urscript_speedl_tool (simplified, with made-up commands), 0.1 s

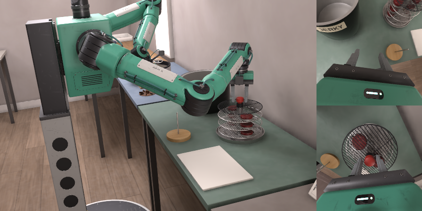R 310 511 1411, 0 100 0, 97 0 -26, 42. L -3 495 1607, 57 82 -5, -9 0 -100, 60. Base. Camera 677, -3 34 94, 100 8 0

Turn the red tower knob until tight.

right: speedl(in_tool([0.002, -0.004, 0.002, 0.01, -0.01, -1.20]), a=5)
right: rq_move(158)
left: speedl(in_tool([0.000, 0.000, 0.000, 0.00, 0.00, 0.00]), a=5)
left: rq_move(115)
set_base([0.000, 0.000, 0.00])
